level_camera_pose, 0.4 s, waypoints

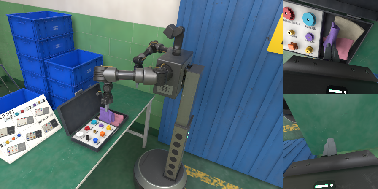R 23 917 1762, -1 100 0, -93 0 36, 0. L -221 922 1307, -4 99 -10, 42 11 90, 2. Base. Camera 1845, 4 50 87, 100 -8 0
R506729690499600500407500536000 L445731577496599490542511590002 B500500500

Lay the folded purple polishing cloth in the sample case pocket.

L451743591484592465539538584000
